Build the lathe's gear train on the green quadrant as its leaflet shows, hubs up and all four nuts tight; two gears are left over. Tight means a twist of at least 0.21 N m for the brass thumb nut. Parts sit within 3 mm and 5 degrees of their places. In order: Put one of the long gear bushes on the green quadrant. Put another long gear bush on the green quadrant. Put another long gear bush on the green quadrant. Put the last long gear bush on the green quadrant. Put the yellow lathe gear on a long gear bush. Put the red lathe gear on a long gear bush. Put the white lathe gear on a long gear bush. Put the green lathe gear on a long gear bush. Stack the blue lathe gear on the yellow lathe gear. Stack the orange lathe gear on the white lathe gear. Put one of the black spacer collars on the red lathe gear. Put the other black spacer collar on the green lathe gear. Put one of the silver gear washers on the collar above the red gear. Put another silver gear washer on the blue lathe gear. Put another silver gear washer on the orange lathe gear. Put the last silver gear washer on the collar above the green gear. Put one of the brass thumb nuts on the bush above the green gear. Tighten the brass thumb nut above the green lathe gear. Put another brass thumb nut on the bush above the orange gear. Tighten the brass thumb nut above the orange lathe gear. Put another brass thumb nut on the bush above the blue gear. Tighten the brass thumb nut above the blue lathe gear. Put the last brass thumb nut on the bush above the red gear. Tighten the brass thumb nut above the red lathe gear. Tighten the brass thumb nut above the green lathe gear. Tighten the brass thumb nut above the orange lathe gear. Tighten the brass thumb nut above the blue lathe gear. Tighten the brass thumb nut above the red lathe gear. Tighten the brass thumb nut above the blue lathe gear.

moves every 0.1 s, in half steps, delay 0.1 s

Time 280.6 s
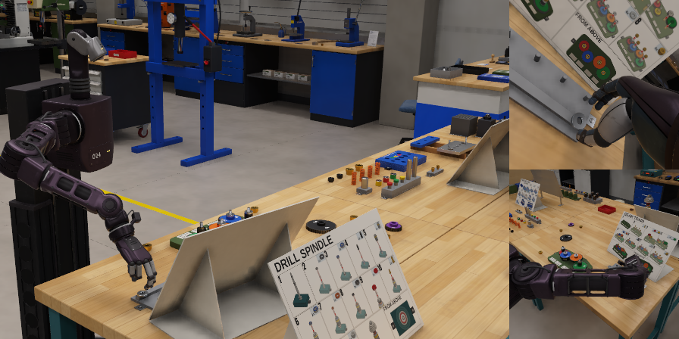C516 R432679628500600500577500436042t513512604i520567605m505567605r492534555l482533550e352608652

R504532502t500506500i500498500m500497500r500500499
R504532502t500503500i500497500r500500501
R502524502t500505500r500500499
R500516502t499500500i499500500r500500501
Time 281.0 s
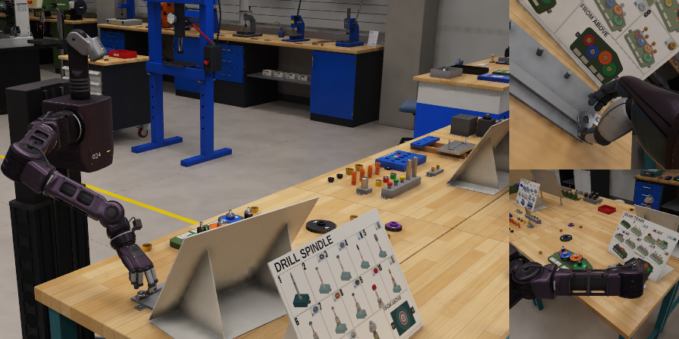C516 R432685628500600500577500436036t513516604i520564605m505564605r492534555l482533550e354610652

R500512502t500499500i500499500m500499500
hold
Rt500499500
hold
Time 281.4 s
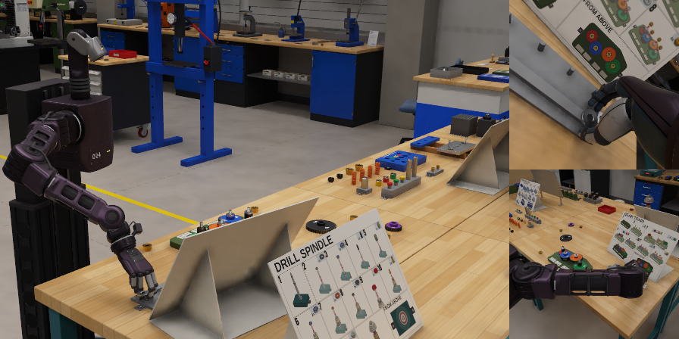C516 R432687628500600500577500436035t513515604i520563605m505563605r492534556l482533550e355611652

Rt500505500i500495500m500495500
hold
Rt500505500i500495500m500495500
Rt500504500i500495500m500495500
Rt500504500i500495500m500495500
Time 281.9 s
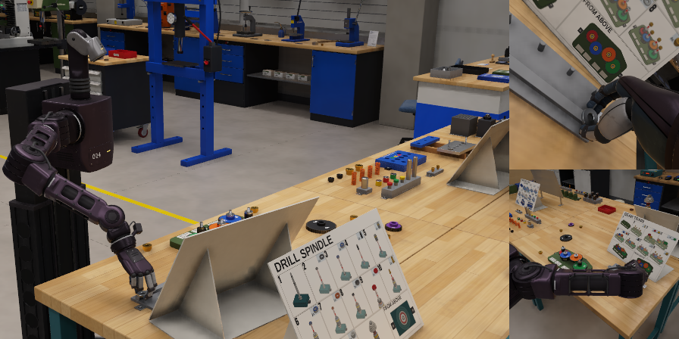C516 R432687628500600500577500436025t513520605i520557605m505558605r492534556l482533550e355611652

Rt500499500i500495500m501500500
Rt500504499i500499500m500499499r500500499
Rt501510498i499498499m500497498r500500498l500500499
Rt501509498i499499499r500500497l500500498
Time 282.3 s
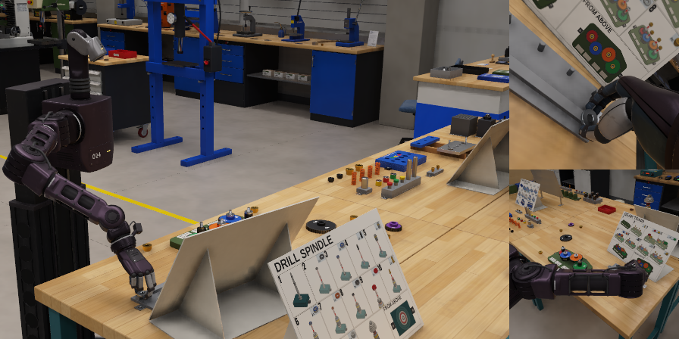C516 R432687628500600500577500436024t513520605i520556606m505557605r492534556l482533550e355611652

Ri499497499m500496499
Rr500500498l500500498
Rr500500498l500500498
Rt500507499i500496499r500500498
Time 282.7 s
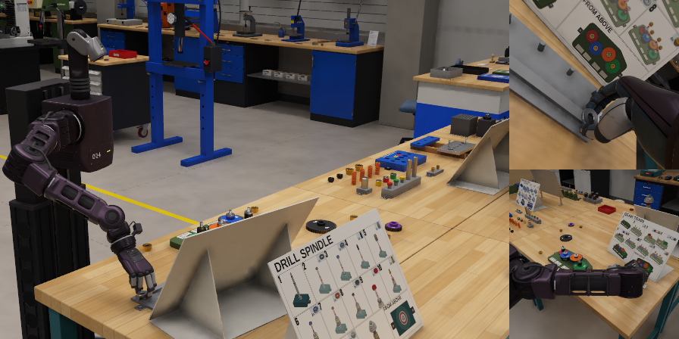C516 R432687628500600500577500436022t513521604i520556605m505557605r492534552l482533547e355611652

Rr500500498l501501498
R498490504r500501498
R498480504t500508498l500501499
R500468504m500495499r500501498l500501499
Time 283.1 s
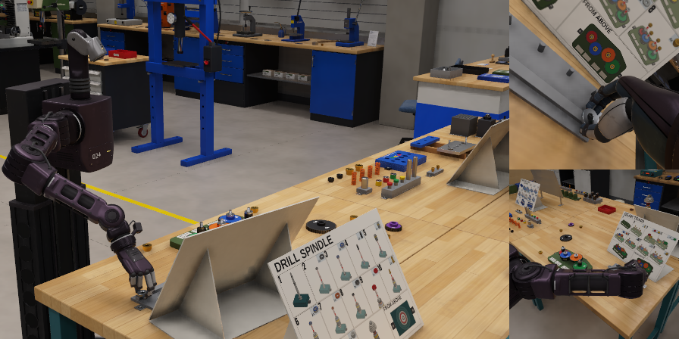C516 R432686628500600500577500436022t513521605i520556605m505556605r492534550l482534545e355611652

R502458506
R505440516i499496499
R509426528m500495498r500501499l500500499
R517430555t500509498
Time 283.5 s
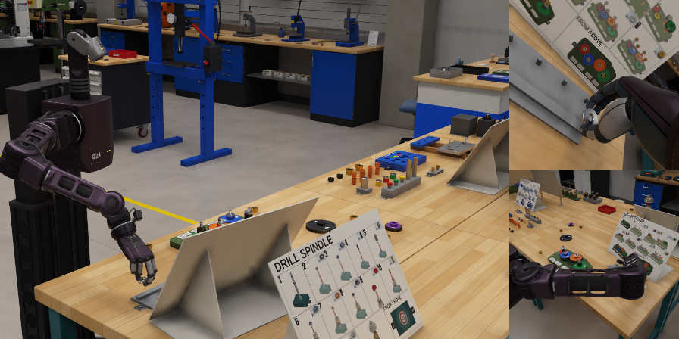C516 R433674631500600500577500436022t513521604i520556605m505556606r492535549l482535544e351607652

R526442577t501510498r500501499
R533462596e532476504
R535478604e542482504
R535488604r499500499l500501499e552488507
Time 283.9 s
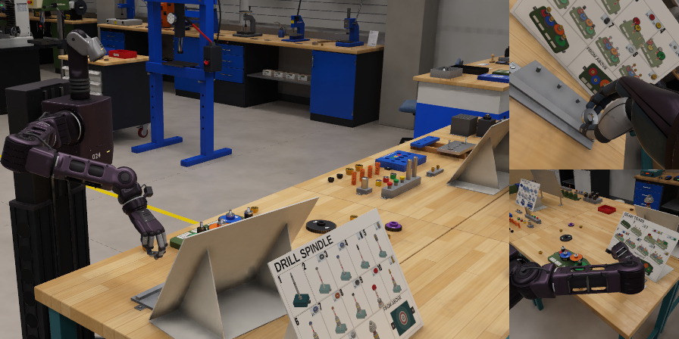C516 R438666646500600500577500436022t513521604i520556605m505556605r492536548l482535543e354604652

R535492606e558490509
R535494606
R535492608
R535492606
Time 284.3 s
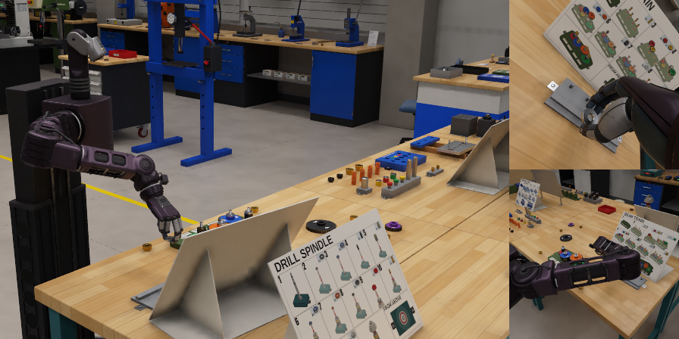C516 R446664667500600500577500436022t513521604i520556605m505556605r491536547l482535543e366601654

R537492608e585488532
R537492606e588468542
R535492606e591450557
R533492606e591450566
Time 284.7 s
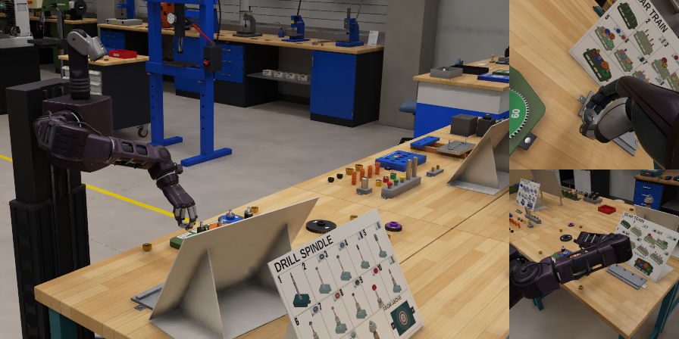C516 R453663688500600500577500436022t513521604i520556605m505556605r491536547l482535543e383598661

R533494604e585458572
R531502596e578464578
R526514579e563482567
R515522553
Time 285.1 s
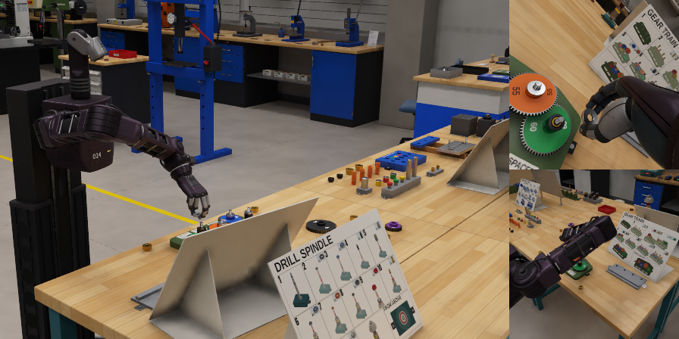C516 R461664710500600500577500436022t513521604i520556605m505556605r491536547l482535543e404588679

R507526526500500500500
R502518510
hold
hold
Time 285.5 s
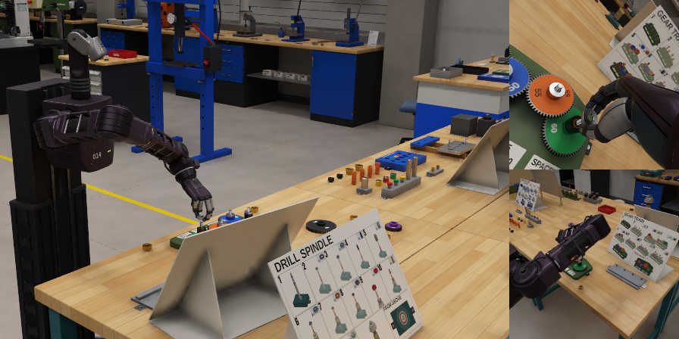C516 R462667713500600500577500436022t513521604i520556605m505556605r491536547l482535543e407590681

hold
R498502504498500500500
R498506504
R498510504
R498510504498500502500
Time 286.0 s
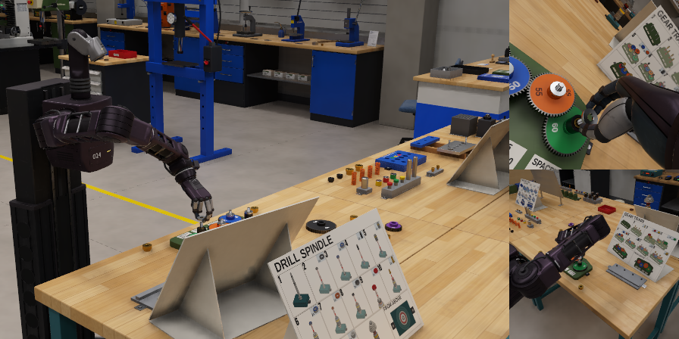C516 R462668713500600499577500436022t513521604i520556605m505556605r491536547l482535543e408591682

R498508504
R500506504498500500500
R500506502
R498506502
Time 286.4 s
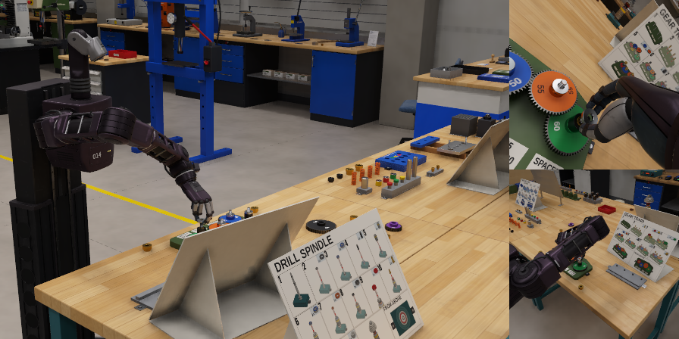C516 R462670714499600498577499436022t513521604i520556605m505556605r491536547l482535543e408592682

hold
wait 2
R500502502
R500506502
R500510502
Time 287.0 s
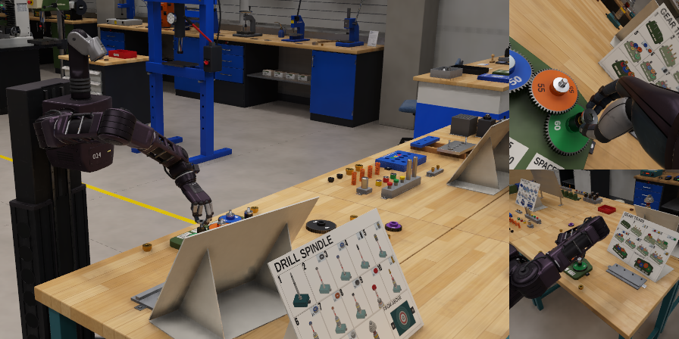C516 R462671713500600498577499436022t513521604i520556605m505556605r491536547l482535543e409593682

R500510502
R500510502
R500510504
R500510502
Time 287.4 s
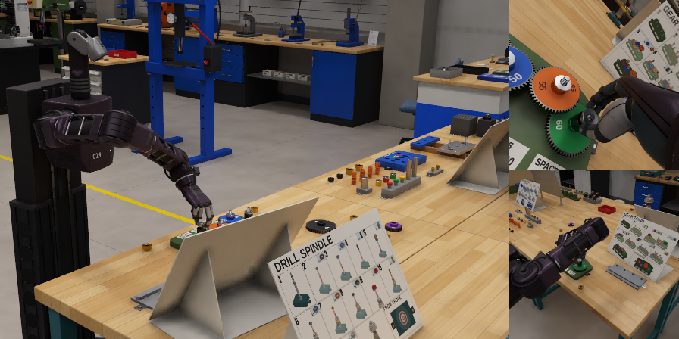C516 R462673713499600498577499436022t513521604i520556605m505556605r491536547l482535543e409594682

R500510502
hold
R500498502t500509498
hold
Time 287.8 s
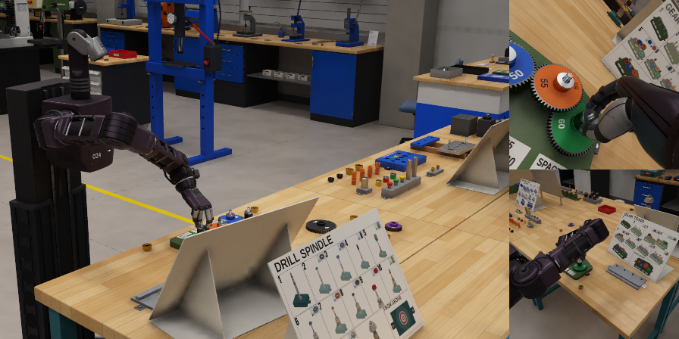C516 R462675713500600498577499436022t513521605i520556605m505556605r491536547l482535543e410596682

hold
hold
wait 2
Rt500506499i500497500m500497499
Rt500501500i500499500m500499500
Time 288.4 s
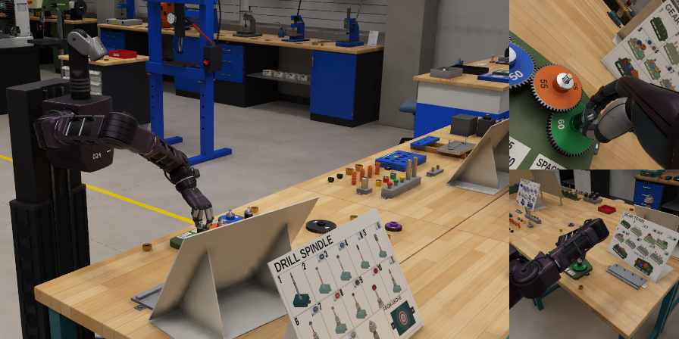C516 R462675713500600498577499436022t513521605i520556605m505556605r491536547l482535543e409596682

Rt500499500i500502500m500502500
Rt500497500i500504500m500504500
Rt500495500i500507500m500507500r500500501l500500501
Rt500495500r500500503l500499503
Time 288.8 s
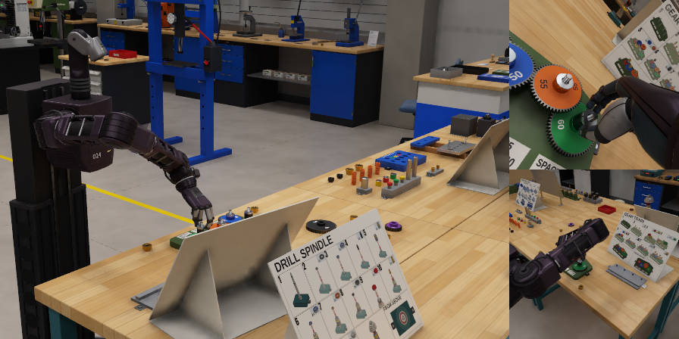C516 R462675713500600498577499436030t513518605i520559605m505560605r491536547l481535543e409595682

Rt500497500m500503500r500499503l501497504
Rt500499500r500498505l500499503
Rr500499503l501498503
Rt500501500r500501503
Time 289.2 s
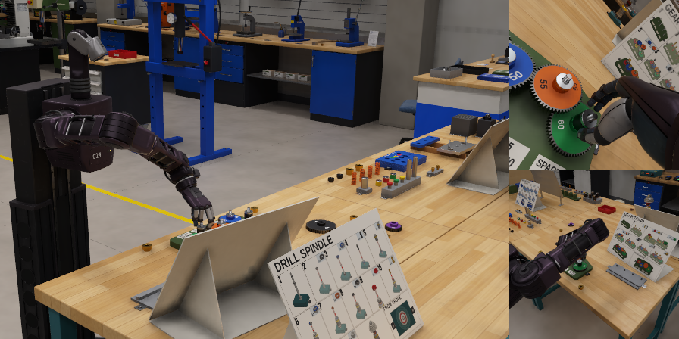C516 R462675713500600498577499436036t512515605i520563605m505563605r491534552l481533546e409595682

Rr500500502l501499502
Rr500499502
Rr500499502l500500501
R498498504
R498486504l500500501
R498468502t500498500i500502500m500502500l500501501
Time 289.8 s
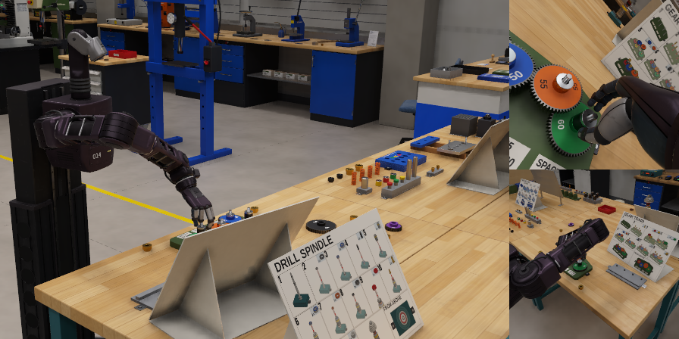C516 R462674713499600498577499436035t513516605i520563605m505563605r491534555l482532549e409595682

R500446502500494500500t500496500i500504500m500503500
R498432502500486502500m500503500
R494426502500476500500
R488430501500466500500
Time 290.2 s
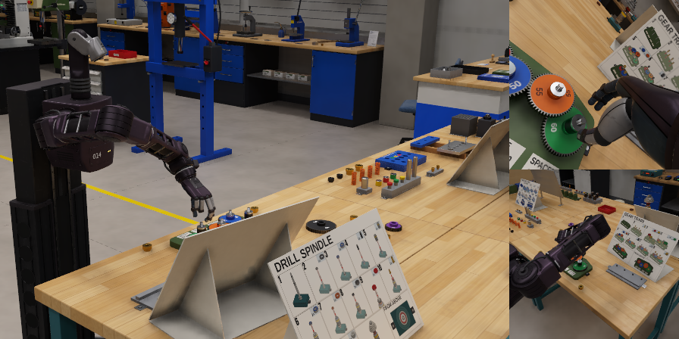C516 R462665713499600498580500439041t512513605i520566605m505566605r491534555l482533550e406589681

R474438499500460500500
R458452494500460500500
R444476491502460500500
R436500491502462502500
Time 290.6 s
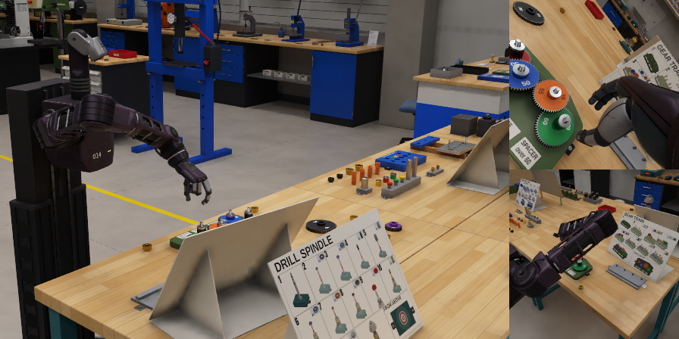C516 R457653712500600498592499462042t512512605i520567605m505566605r491534555l482533550e396581674

R434520491500462502500
R438530491500460502500
R438534491502460502500e432540453
R438534491502460502500e428554452
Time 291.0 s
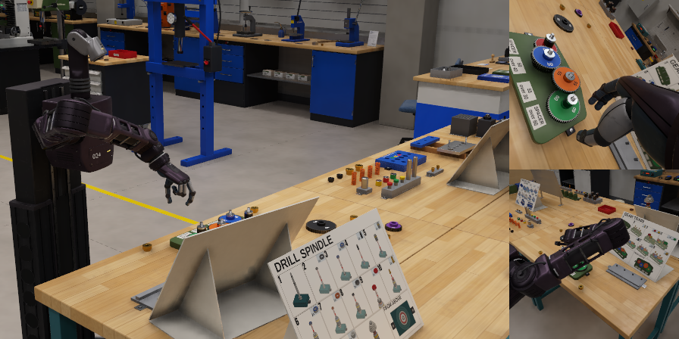C516 R443656710500600498600500493042t512512605i520567605m505566605r491534555l482533550e379586662

R438536491502460500500e426560458
R442538491500462500500e426560464
R446544491500462500500e427562472
R450548492500460502500e435554481
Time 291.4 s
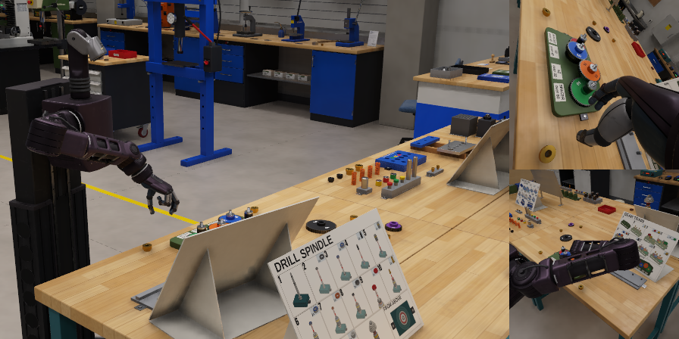C516 R432663708500600499598500517042t512512605i520567605m505566605r491534555l482533550e368596655

R458554494502460502500e451536488
R468560496502462500500e474520495
R478558499500468500500e492514498
R490548500500478500500e506510500
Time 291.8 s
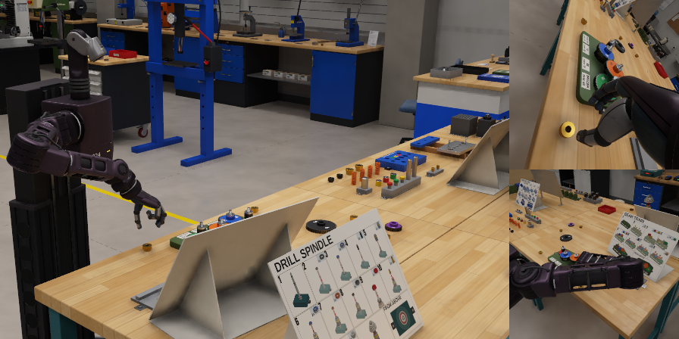C516 R423674706500600500590500544042t512512605i520567605m505566605r491534555l482533550e358604653

R496530500500488502500e506510500
Re502504500
R500502502
hold
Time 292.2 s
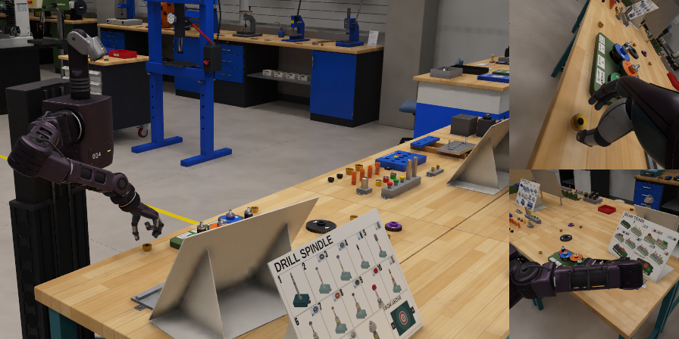C516 R421681706499600500585501553042t512512605i520567605m505566605r491534555l482533550e359606653

hold
hold
R502514502500500498500t500504500i500497500m500497500
R504530502t500505500i499498500m500498500
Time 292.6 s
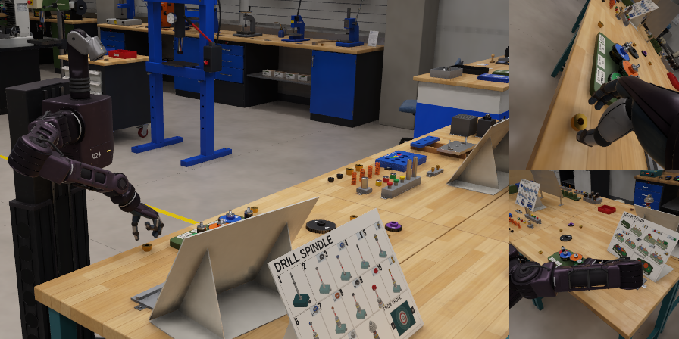C516 R421681706499600500585501553042t512512605i520567605m505566605r491534555l482533550e359606653

R502536502t501510499i499496500m500496499r500500498l501500498
R500530502t500503500i500499500m500498500r501500500l501500500
R500522502t500499500i500499500m500499500
R500514502r500500501
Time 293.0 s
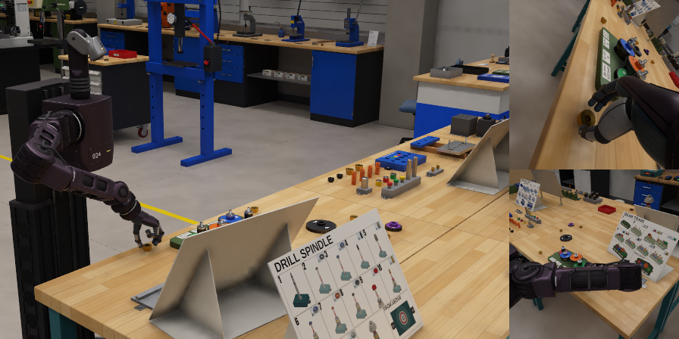C516 R422687706500600500585500553032t513519605i520564605m505563605r492534555l482533549e361610653

hold
R500502502
Rt500499500
Rt500506500i500495500m500495500
hold
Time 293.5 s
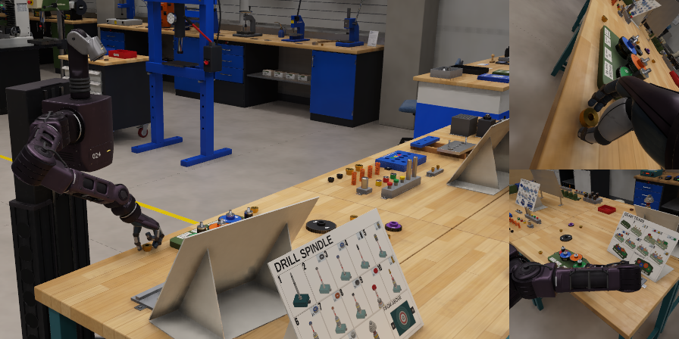C516 R422689706500600500585500553035t513516605i520563605m505563605r492534555l482533550e361611653

Ri500495500m500495500
Rt500505500i500495500m500495500
Rt500500499i500495500m500495500
Rt500502499i500499499m500499499
